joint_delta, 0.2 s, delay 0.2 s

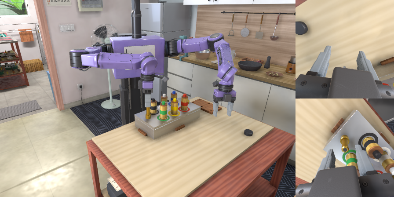R joints 97 27 86 98 -49 -108 -150, 477 -44 187, 0 0 -100, -97 26 0, 48. L joints 111 45 54 79 -49 -80 36, 602 313 135, 9 -2 -100, -23 -97 0, 60. Torso joints 733. Base. Camera 1371 -284 634, -88 23 -42, 26 97 -1

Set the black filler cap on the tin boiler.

R489499511498496490450500 L400489495282526553404500 T499 B500500500
